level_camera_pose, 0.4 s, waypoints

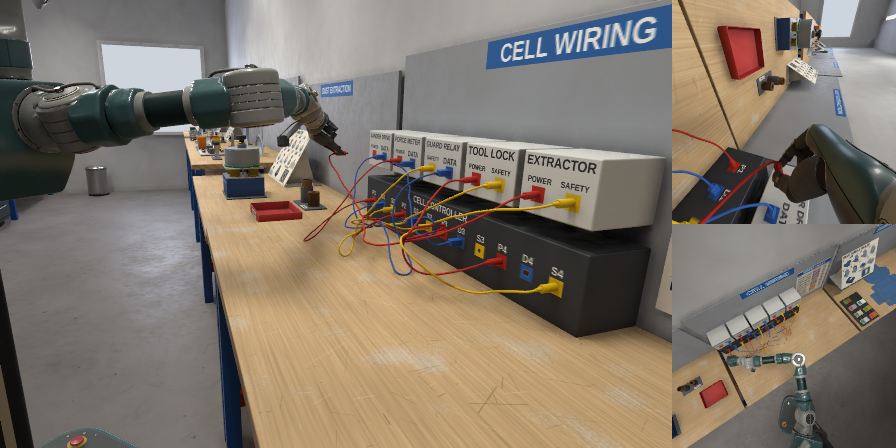R 9 117 1257, 73 61 30, -37 0 93, 1, tips 17 37 123, 16 59 125, 7 45 62, -10 43 56, -22 42 51. Base. Camera 339, 0 25 97, 100 -1 0
R502529564573561530463500593001t500500500i500500500m500500500r500500500l500500500 B500500500

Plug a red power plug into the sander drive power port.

R508530573575561525468501595000t501513496i502488496m500500501l501499500
